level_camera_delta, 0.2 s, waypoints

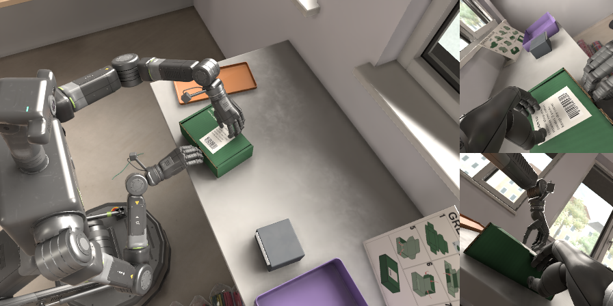R -111 1010 565, 67 62 41, 53 -79 32, 17, tips 15 30 125, 21 63 125, 4 63 125, -12 64 122, -27 66 109. L -1 967 647, 2 100 -1, -67 3 74, 36, tips 14 -22 124, 21 -73 125, 4 -73 125, -12 -73 121, -28 -75 109. Base. Camera 1817, 1 87 50, 100 -1 0

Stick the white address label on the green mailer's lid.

R501501500500500500501t500500500i500500500l500501500 L478511482500500501503t503503501i500500500m500500500r500500500l500500500 B500500500
